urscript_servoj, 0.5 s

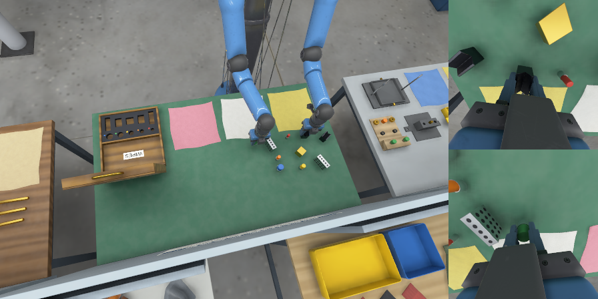R joints -11 23 72 -1 -94 11, 566 -119 48, 0 -1 -100, 1 -100 1, 25. L joints -6 20 76 0 -95 -3, 557 163 46, 0 0 -100, -17 -99 0, 32. Torso joints 800. Base. Camera 964 -443 1166, -32 13 -94, 19 98 7
servoj([-0.2003, 0.3997, 1.2485, -0.0094, -1.6479, 0.1911]) # right
rq_move(188) # right
servoj([-0.1120, 0.3464, 1.3238, -0.0049, -1.6665, -0.0543]) # left
rq_move(169) # left
set_torso([0.800])
set_base([0.000, 0.000, 0.0000])

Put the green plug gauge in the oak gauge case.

servoj([-0.1884, 0.2999, 1.5632, -0.0009, -1.8573, 0.1793]) # right
rq_move(255) # right
servoj([-0.1346, 0.2297, 1.6732, -0.0056, -1.9066, 0.0490]) # left
rq_move(255) # left
set_base([0.000, 0.000, 0.0001])
